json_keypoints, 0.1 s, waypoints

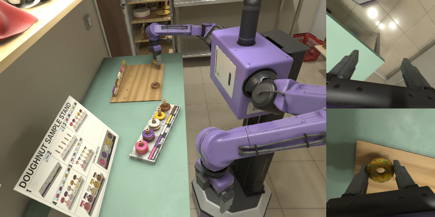R 341 -586 64, 1 0 -100, -19 98 -1, 56. L 334 440 171, 0 0 -100, -34 94 0, 94. Base. Camera 472 741 780, -7 -76 -65, -98 18 -10
{"right": {"points": [340.4, -585.9, 183.5, 348.6, -623.6, 63.7, 334.0, -549.2, 63.3]}, "left": {"points": [334.2, 439.1, 291.2, 314.4, 493.0, 171.4, 353.6, 386.0, 171.0]}, "base": [0.0, 0.0, 0.000]}

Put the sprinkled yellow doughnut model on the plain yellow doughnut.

{"right": {"points": [349.0, -549.0, 200.0, 355.4, -582.2, 79.9, 342.0, -515.5, 80.0]}, "left": {"points": [333.4, 439.6, 290.0, 314.0, 493.0, 169.9, 352.5, 385.7, 170.1]}, "base": [0.2, 0.1, 0.001]}
